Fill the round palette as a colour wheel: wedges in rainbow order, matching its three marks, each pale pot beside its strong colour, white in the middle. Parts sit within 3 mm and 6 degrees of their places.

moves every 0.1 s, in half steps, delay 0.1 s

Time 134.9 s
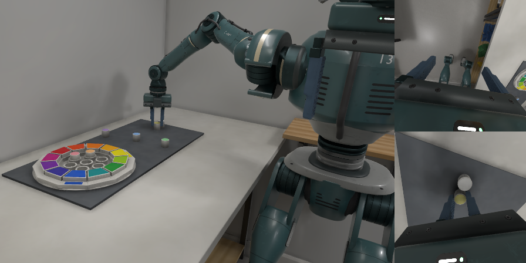C518 R469602560500600500600500508026e520502530 L554526333500600500414500552110e627483338

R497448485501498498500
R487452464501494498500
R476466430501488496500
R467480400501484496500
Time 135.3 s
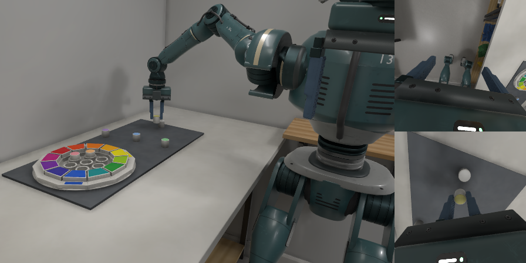C518 R467593556501600501600499510027e522495528 L554526333500600500414500552110e627483338

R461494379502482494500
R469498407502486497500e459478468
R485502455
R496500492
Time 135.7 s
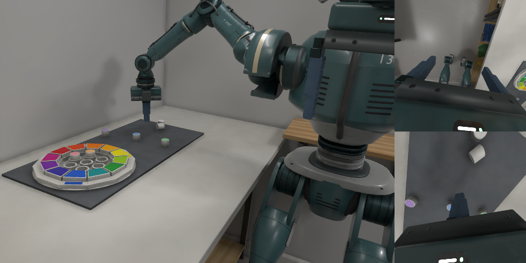C518 R460590535504600503598496521000e515488522 L554526333500600500414500552110e627483338

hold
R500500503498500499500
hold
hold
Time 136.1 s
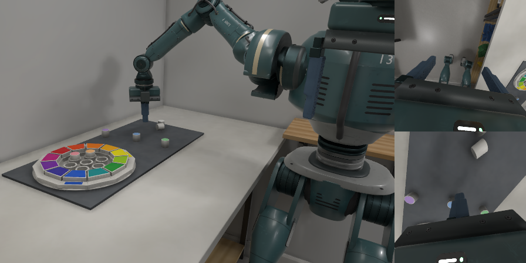C518 R460590534504600503598496521000e514488521 L554526333500600500414500552110e627483338

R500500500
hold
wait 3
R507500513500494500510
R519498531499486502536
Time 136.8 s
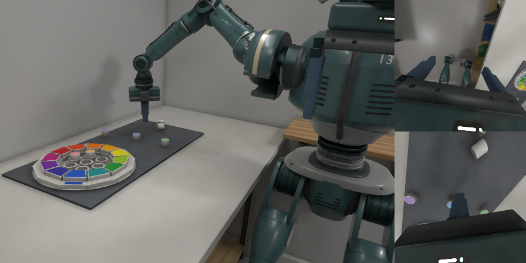C518 R460590534504600502598496522000e514488521 L554526333500600500414500552110e627483338

R534496557498474503500
R546498580496464505528
R551510587496460505500
R546524577496464505500
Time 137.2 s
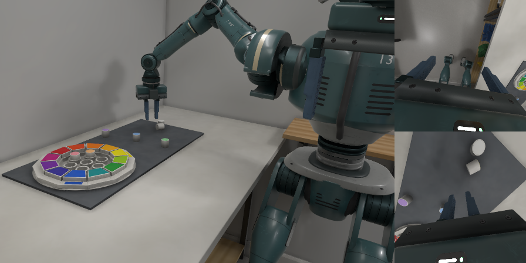C518 R466590545502600502592498538030e522490526 L554526333500600500414500552110e627483338

R530526552498476503500
R516522528499486502500
R507514511
R502510504
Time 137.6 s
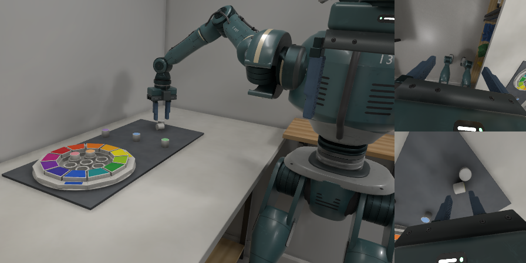C518 R473595556500600499584501555040e529497532 L554526333500600500414500552110e627483338

hold
hold
hold
R494512501
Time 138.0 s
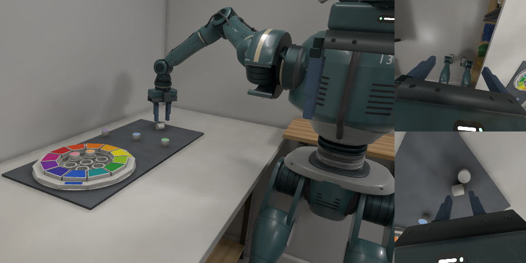C518 R474596557500600500583500555040e529498532 L554526333500600500414500552110e627483338

R488524503
R490524503
R496518502
R500512500
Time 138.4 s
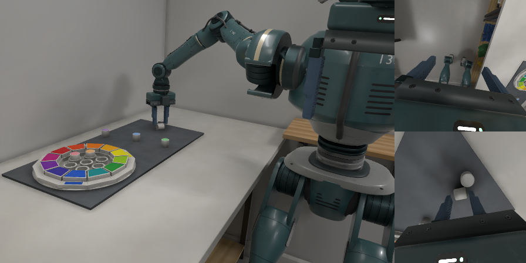C518 R472600558500600500583500555040e527501532 L554526333500600500414500552110e627483338

R500512500
R500508500
hold
hold
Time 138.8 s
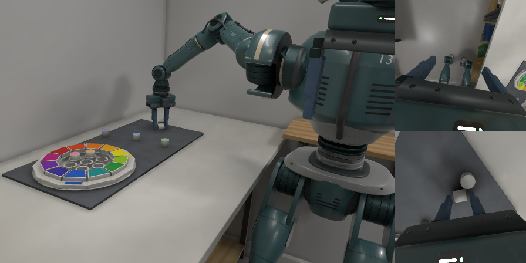C518 R472602558500600500583500555040e526503533 L554526333500600500414500552110e627483338

R500500500500500500460
R500498500
hold
hold
hold
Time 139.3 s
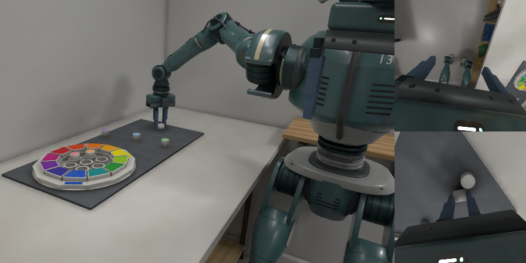C518 R472602558500600500583500555026e526502533 L554526333500600500414500552110e627483338

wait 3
R500482500
R500462500500504500500
R496452499500516500500
R490456500501530498500
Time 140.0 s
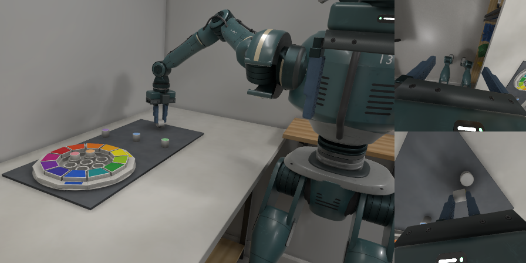C518 R472597558500600500585500553026e527500532 L554526333500600500414500552110e627483338

R482468501501548498500
R478482498500562500500
R476494499500570500500
R476500499501572498500e461492482
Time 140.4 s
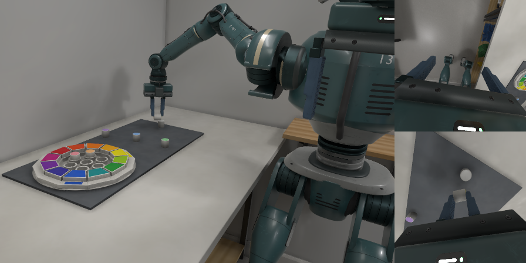C518 R468591557500600500598500519026e525496530 L554526333500600500414500552110e627483338

R474500500501572498500e459494480
R474500497500572500500e467498484
R474500497500572500500e478508493
R474500497500572500500e486514499
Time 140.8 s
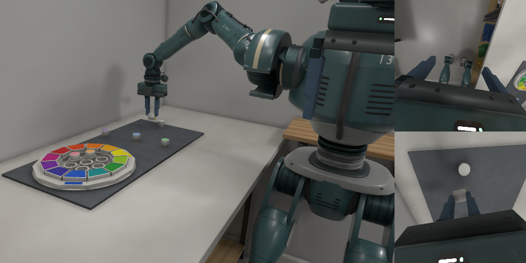C518 R463591557500600500595500467026e517495526 L554526333500600500414500552110e627483338

R474500497500572500500e489516501
R473500499501572498500e487518500
R474500500501572498500e484516498
R473502499503572500500e486518499
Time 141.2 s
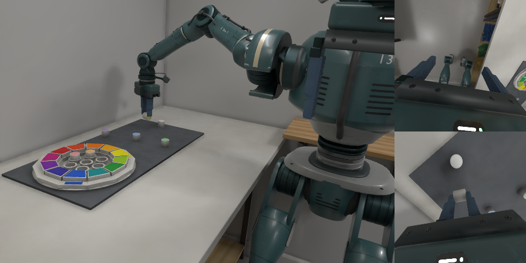C518 R457591556500600500566500425026e514498526 L554526333500600500414500552110e627483338

R474510497502572501500
R476518499500570500500
R480530499501562498500
R483538499501548498500
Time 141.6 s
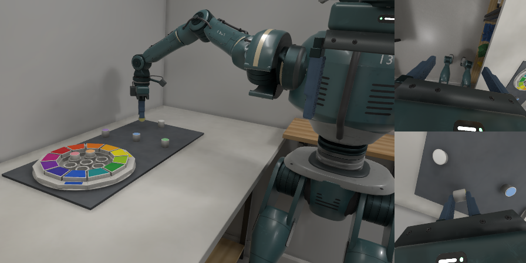C518 R452593556500600500521500402026e510502525 L554526333500600500414500552110e627483338

R488538498502530501500
R494532498500514500500
R500522500500504500500
R500514500
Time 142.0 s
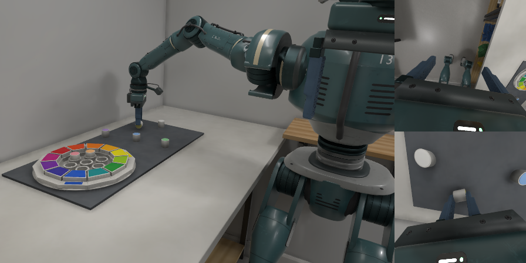C518 R450601556500600500502500400026e505507523 L554526333500600500414500552110e627483338

hold
R500504500500500500513
hold
hold
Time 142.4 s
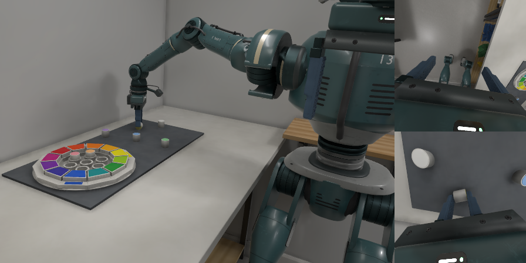C518 R450602556500600500502500400035e505508523 L554526333500600500414500552110e627483338

hold
R500496500
R500486500
R500474500
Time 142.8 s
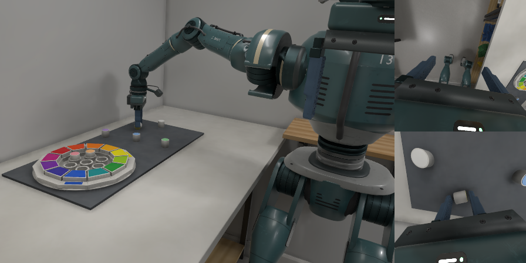C518 R450602556500600500502500400039e505508523 L554526333500600500414500552110e627483338

R502460501
R500454500
R500466500
R500486500
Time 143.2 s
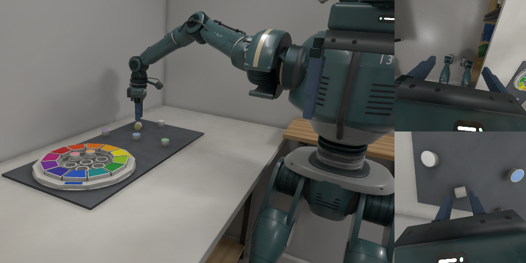C518 R450593556500600500502500400039e507503523 L554526333500600500414500552110e627483338

hold
hold
hold
R500500500503490500500
R500502500503476500500
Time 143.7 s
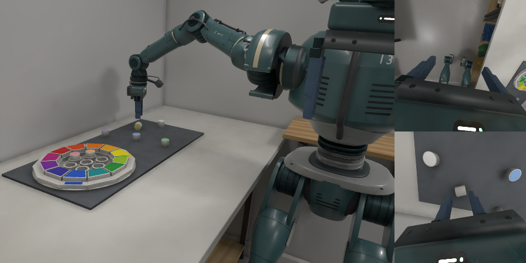C518 R450593556500600500502500400039e507502523 L554526333500600500414500552110e627483338

R500500497506456499500
R500500497511438499500
R500500497512428497500
R500500497514422496500
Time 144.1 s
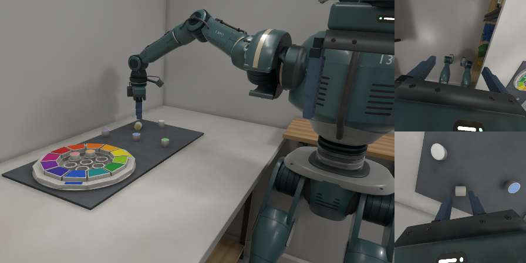C518 R450593556500600505530505405039e508501523 L554526333500600500414500552110e627483338

R498500499513420493500
R500500497513420490500
R500500497513420487500
R500498497514420486500
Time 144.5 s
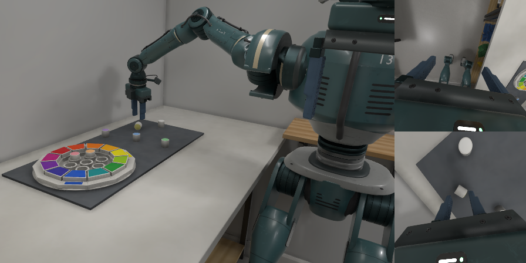C518 R450593555500599515577510437039e509500523 L554526333500600500414500552110e627483338

R500498497514422486500
R500500497514422483500
R501500498513422480500
R500500497513422477500
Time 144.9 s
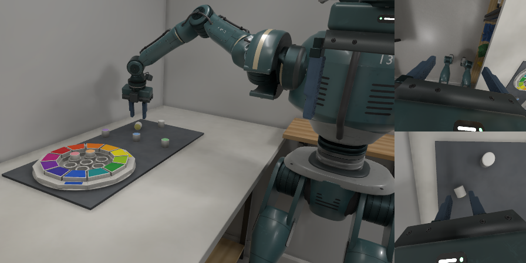C518 R450593555500597526599503490039e509498523 L554526333500600500414500552110e627483338

R500498497514424476500
R500500497513424474500
R500500497514424473500
R500498497514426470500
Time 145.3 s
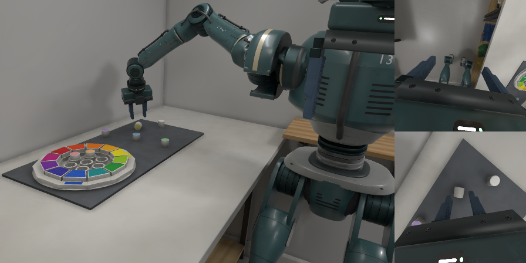C518 R450592554500594535588484544039e509497522 L554526333500600500414500552110e627483338

R500498497513426467500
R500498497515428466500
R500500497513428464500
R500500497514428463500
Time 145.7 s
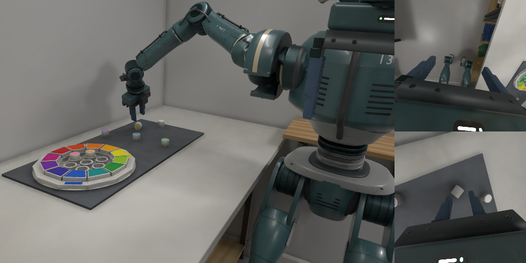C518 R450592553500589545548461578039e507496520 L554526333500600500414500552110e627483338

R500500497514430460500
R500498497514432460500
R500498497514432457500
R502498497515432456500
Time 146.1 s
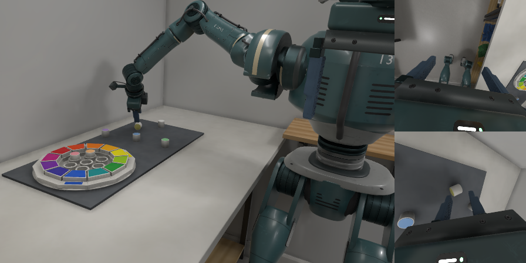C518 R449592553500584554492446584039e504495518 L554526333500600500414500552110e627483338

R501498498513434454500
R500498497513436452500
R500498497514436450500
R500500497514438450500
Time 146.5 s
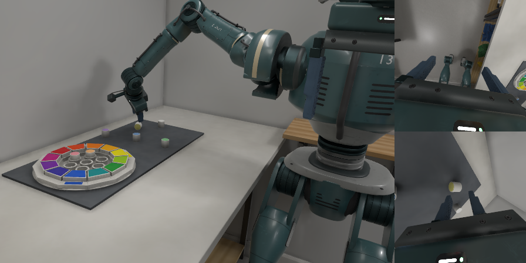C518 R449591552499578562438451561039e502495515 L554526333500600500414500552110e627483338

R500500497514440447500
R501502498514442447500
R501512496513448452500
R501522498512456456500
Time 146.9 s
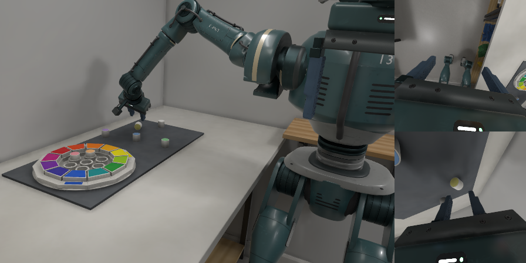C518 R449591551499572570405477523039e498495512 L554526333500600500414500552110e627483338

R501526498508470471500
R500522500502484484500
R500516500501494493500
R500508500
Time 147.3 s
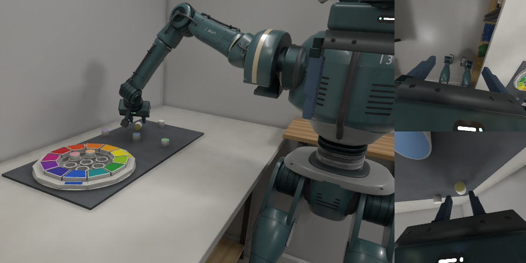C518 R449596551499568574400499499039e494499510 L554526333500600500414500552110e627483338

hold
R500502500
hold
hold
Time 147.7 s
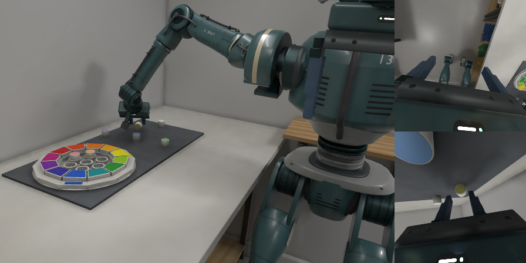C518 R449597551499567574400500498039e493500510 L554526333500600500414500552110e627483338

R498512506
R496522512
R496524518
R498518516
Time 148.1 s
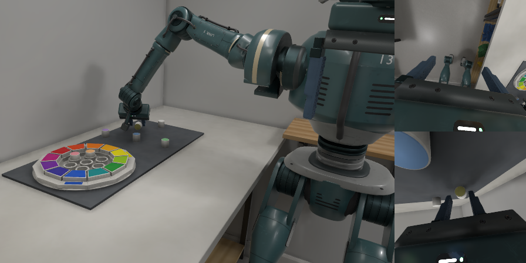C518 R449599552499567574400500499039e492502509 L554526333500600500414500552110e627483338

R500512513
R500510510
hold
R500502503500498500500
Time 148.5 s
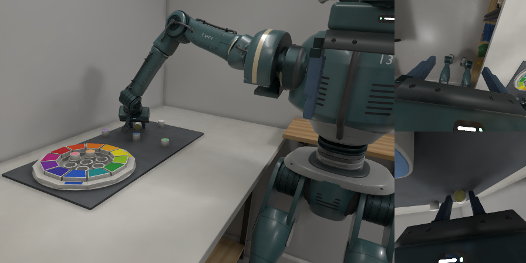C518 R448602555499567574400500499039e491504509 L554526333500600500414500552110e627483338

R500500500
R500500500500500500460
hold
hold
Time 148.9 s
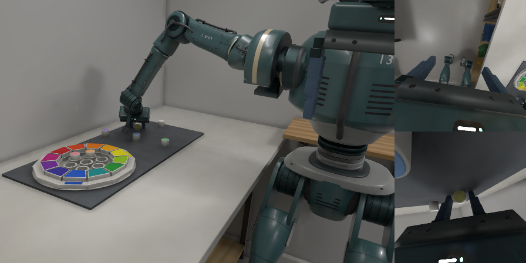C518 R448603556499567574400500498034e491504509 L554526333500600500414500552110e627483338

hold
hold
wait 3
R500480500
R500464500499502502500
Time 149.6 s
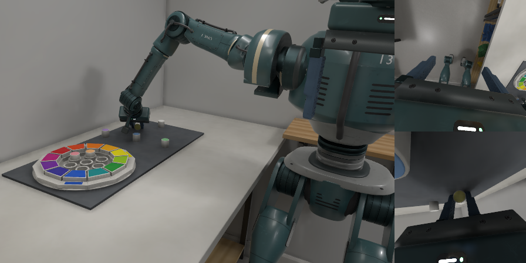C518 R448603556499567574400500498026e491504509 L554526333500600500414500552110e627483338

R500466503494514501500
R500486500484526500500
R497496500476540501500
R497498500471552505500
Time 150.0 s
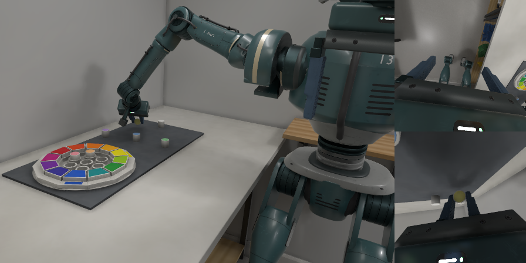C518 R448597555505571570400500507026e493501510 L554526333500600500414500552110e627483338

R498500499468558511500
R500500497469558514500
R498500499469558516500
R498500499469560519500
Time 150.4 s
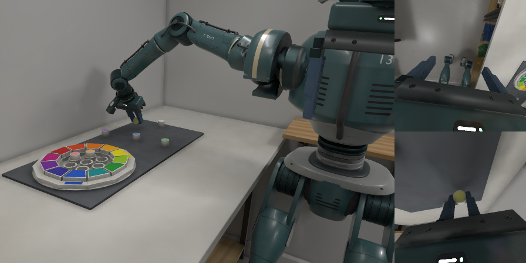C518 R448597555523586547411499545026e493506512 L554526333500600500414500552110e627483338

R498500499474560523500
R498498499477558525500
R500498500479558527500
R498498499482560529500
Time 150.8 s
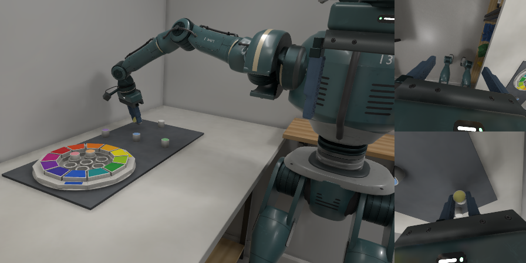C518 R448597555522596518437499578026e496510516 L554526333500600500414500552110e627483338

R498498499485560532500e552490541
R498498499488558534500
R500500500493558535500
R500500497495558535500e562474531
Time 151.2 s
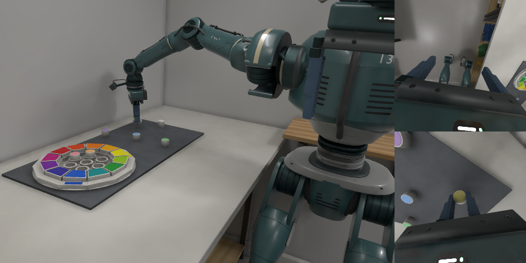C518 R448597555503600501476500597026e505508523 L554526333500600500414500552110e627483338

R500498497500558536500
R498498499503560535500
R502500501507560533500
R503502500509558533500
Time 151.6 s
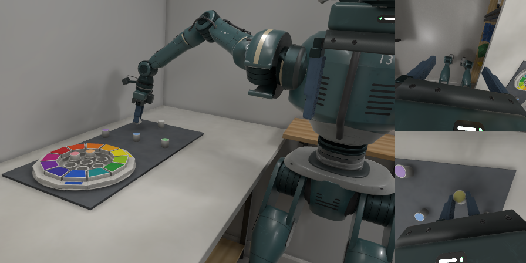C518 R448597555478597504518500598026e516500528 L554526333500600500414500552110e627483338

R503502500512550527500e470452464
R502500501512542520500
R502502501511536519500
R503502502510534516500
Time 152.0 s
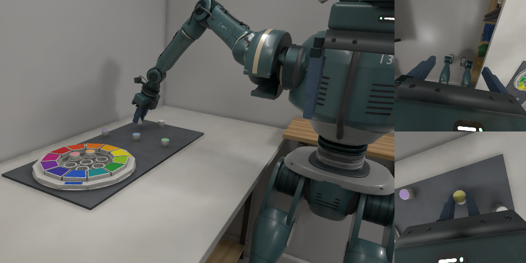C518 R448597555463590523551499586026e511490520 L554526333500600500414500552110e627483338

R503502502510532513500
R503500505511530512500e417504411
R505500507513528510500
R507500508513526510500
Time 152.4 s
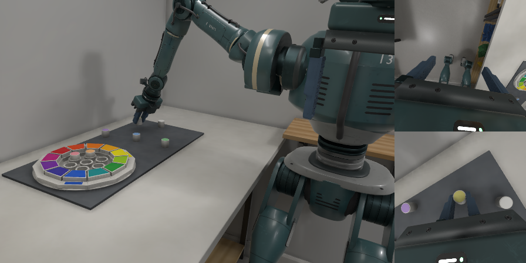C518 R448597555460584538569500572026e494488503 L554526333500600500414500552110e627483338

R505502507512524507500
R505504507512522507500
R502502507511520506500
R503506505509516505500
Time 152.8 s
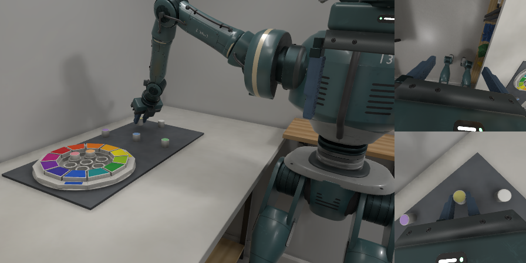C518 R448598555463578551581500559026e483493489 L554526333500600500414500552110e627483338

R502516504508512503500
R503522502
R500518503502502501500
R502512501
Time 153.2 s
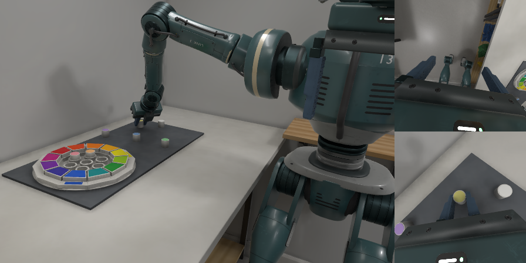C518 R448601555465574557585500552026e477501479 L554526333500600500414500552110e627483338

hold
R500500500500500500514
hold
hold
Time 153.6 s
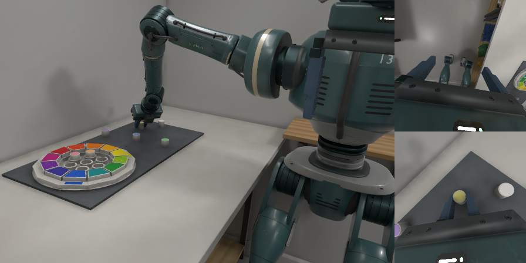C518 R448602555465574558585500552026e476503479 L554526333500600500414500552110e627483338

hold
hold
hold
hold
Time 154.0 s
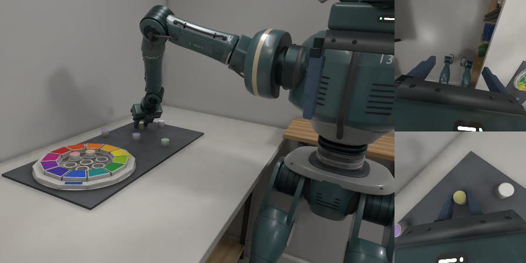C518 R448602555465574557585500552036e476503479 L554526333500600500414500552110e627483338

hold
R502496497e497500490
R506484489e497492478
R509468482e499480469
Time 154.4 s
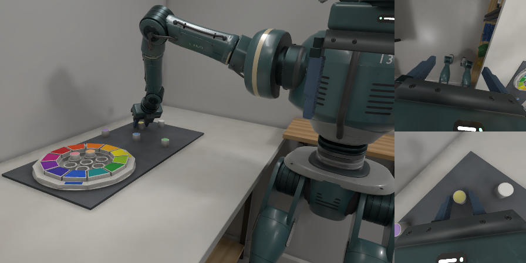C518 R449602555465574557585500552040e476503478 L554526333500600500414500552110e627483338

R512454479
R512456482
R507474491
hold
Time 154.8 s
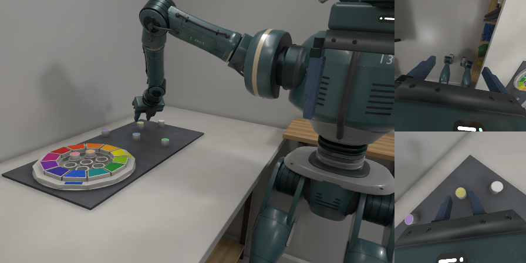C518 R451594551465574557585500552040e477497472 L554526333500600500414500552110e627483338

hold
hold
R497502500499492494500
R496504502498480486500
R495506503497468478500
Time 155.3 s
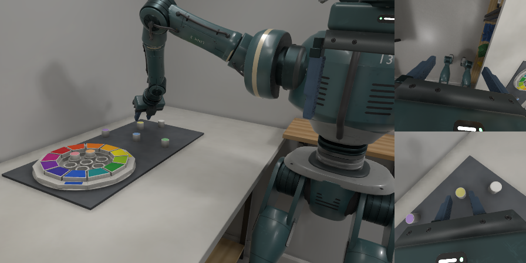C518 R451593551465574557584499554040e477496472 L554526333500600500414500552110e627483338

R493506502494460472500
R492506501491458473497e537468573
R494506501492468478500
R496506499494476482500e539478564
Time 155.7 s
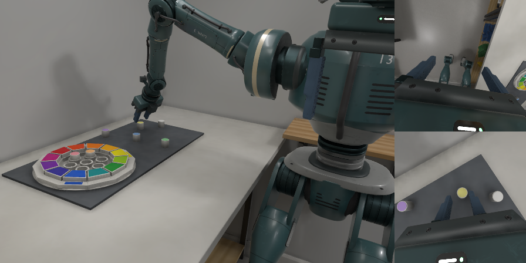C518 R450594552466582545567487573037e483490484 L554526333500600500414500552110e627483338

R493502502496480486500e533486552
R495500503496480489500
R499502504494480488500e484516485
R502504501494482485500
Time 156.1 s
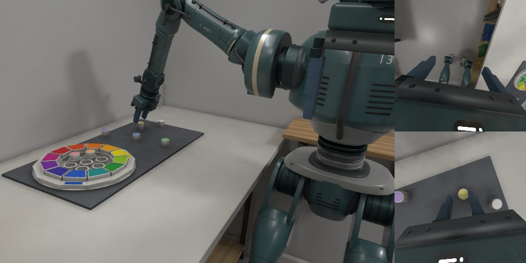C518 R449594553468587538553484583037e488487493 L554526333500600500414500552110e627483338

R502504504492480484500
R498504506483466474500
R498506509473450460500
R500506510468448457500
